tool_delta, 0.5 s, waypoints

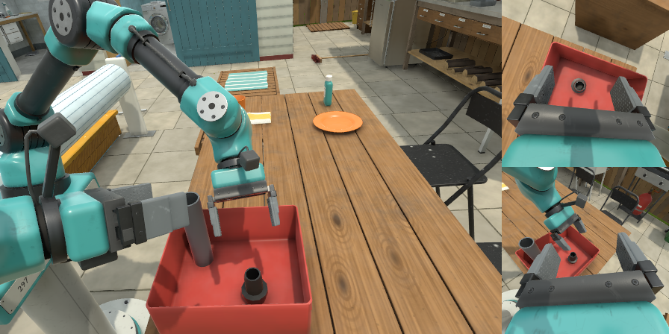R -135 233 279, 75 29 60, 66 -33 -67, 94. L -41 384 385, 12 70 -71, -99 0 -17, 94. Camera 610, -5 56 83, 100 8 0

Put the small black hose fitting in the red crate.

done
